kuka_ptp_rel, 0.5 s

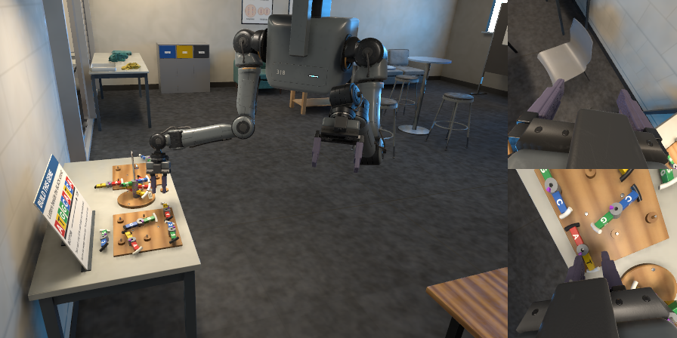R joints 13 -11 63 87 -15 -85 -80, 384 -467 116, 25 17 -95, 55 -84 -1, 32. L joints 14 12 2 123 -12 -89 26, 573 313 489, 73 18 -65, 24 -97 0, 94. Torso joints 648. Base. Camera 1453 543 854, -81 -43 -40, -48 88 4

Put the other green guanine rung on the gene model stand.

R: PTP_REL {A1 -0.24, A2 0.31, A3 -14.92, A4 -10.57, A5 0.43, A6 5.51, A7 2.77}
